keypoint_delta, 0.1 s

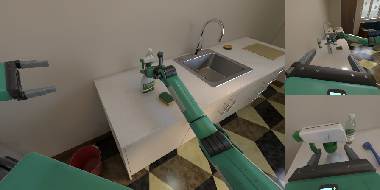R 34 429 674, -43 40 81, 89 0 46, 79. L -319 241 338, 80 21 56, 50 28 -82, 110. Camera 608, 0 70 71, 100 0 0

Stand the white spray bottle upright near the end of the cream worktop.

R500500500534500518465501481 L500500500500500501500500500
